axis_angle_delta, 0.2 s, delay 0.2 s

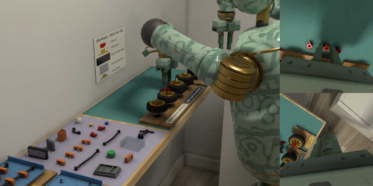R 402 -349 130, 0 0 -100, -56 -83 0, 29. L 527 -79 15, -2 -1 -100, 18 -98 0, 23. Camera -271 1196 558, 55 -75 -36, -81 -59 -1

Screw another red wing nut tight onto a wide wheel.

right position: 0.0 0.0 0.0
left position: 0.0 0.0 0.0; rotation: 0.52 -0.85 0.01 0.5; gripper: 0.8
